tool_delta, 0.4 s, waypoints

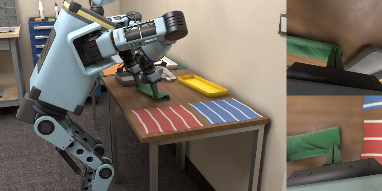R 56 559 1596, 27 95 15, 50 -1 -86, 2. L -34 560 1757, 28 95 16, -50 1 87, 2. Base. Camera 1381, 0 34 94, 100 1 0

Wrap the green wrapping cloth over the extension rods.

R503500520501475500498 L497500520500526501498
